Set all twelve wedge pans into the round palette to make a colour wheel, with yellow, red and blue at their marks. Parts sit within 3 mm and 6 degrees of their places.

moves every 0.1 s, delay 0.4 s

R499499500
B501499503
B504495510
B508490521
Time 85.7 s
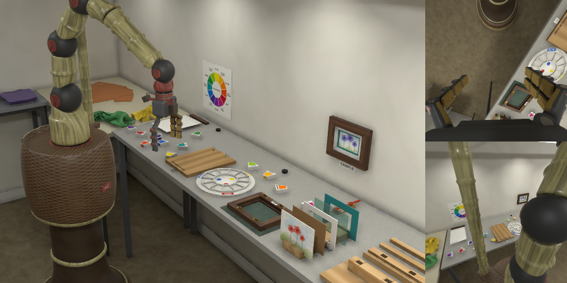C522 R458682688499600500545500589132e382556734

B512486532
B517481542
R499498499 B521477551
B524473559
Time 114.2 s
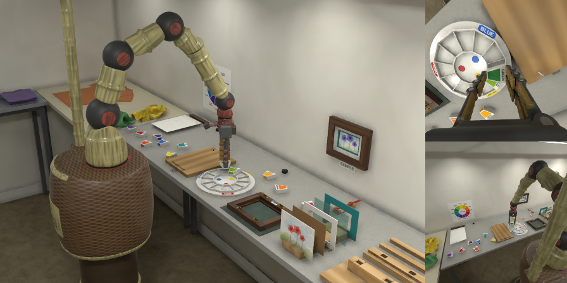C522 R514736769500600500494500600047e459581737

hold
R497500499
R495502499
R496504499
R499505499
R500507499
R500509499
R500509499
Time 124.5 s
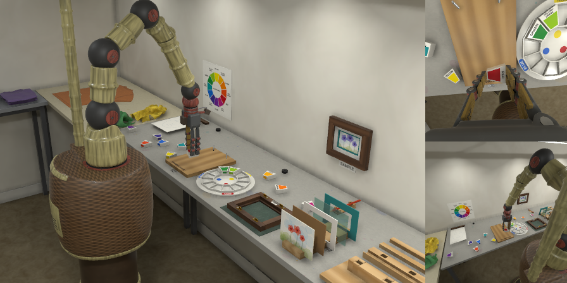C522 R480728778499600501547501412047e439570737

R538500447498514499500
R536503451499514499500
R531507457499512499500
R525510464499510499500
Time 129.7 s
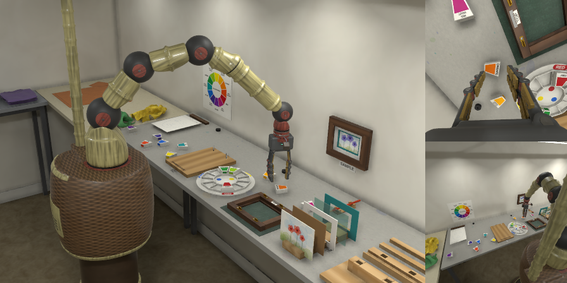C522 R571736728499600500401499490056e488601715

hold
hold
hold
hold
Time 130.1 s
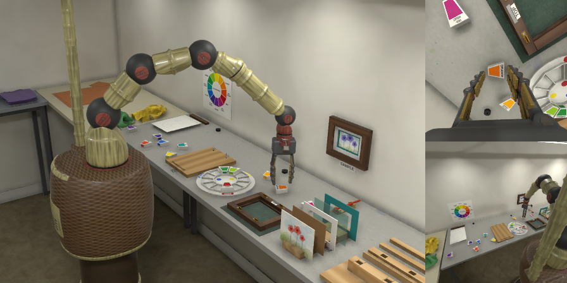C522 R572738728500600500400500497056e489603715

hold
hold
hold
R498497501
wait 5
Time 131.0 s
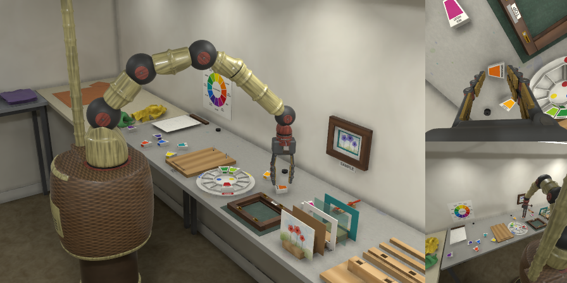C522 R572738728500600500400500497056e489603715

hold
R499505500
R499511500500501500500
R499516500
R499514500500500500490
R498510500
R499504501500500499500
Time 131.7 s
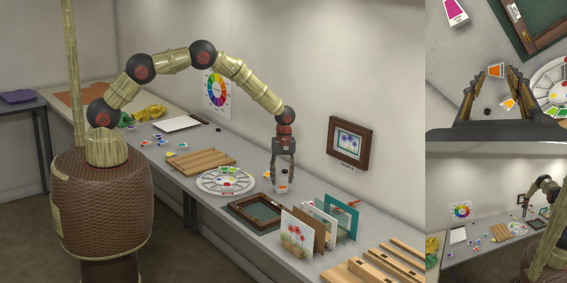C522 R572739728500600500400500497056e490605715

hold
hold
hold
R499498500500500500492
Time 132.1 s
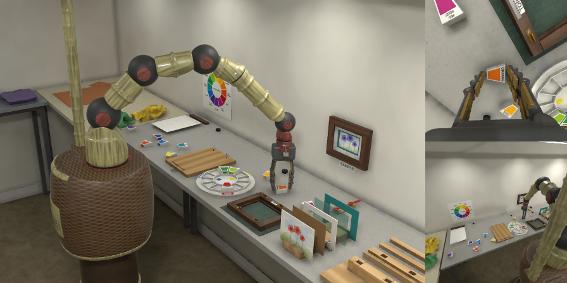C522 R572745728499600500400499497056e492608716

hold
hold
hold
hold
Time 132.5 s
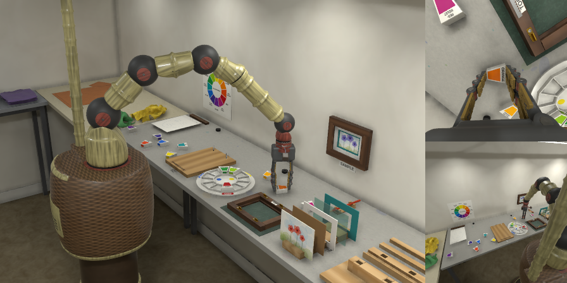C522 R572745729500600500400500497047e492608716

R498498500500500500504
hold
hold
hold
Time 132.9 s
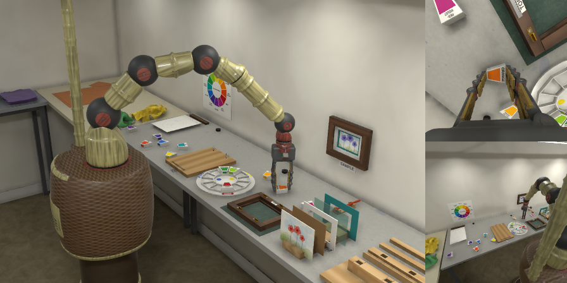C522 R572745729500600500400500497047e492608716

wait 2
R499493500
R499485500500501500500
R498473500500504500500
R495465501500509500500
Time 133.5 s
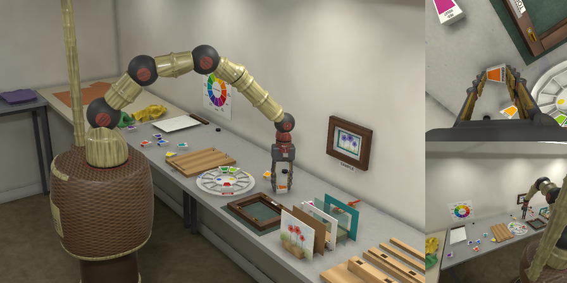C522 R572745729500600500400500497047e492608716

R491464503500520500500
R488468504500532500500
R483480505500541501500
R481490506500546501500
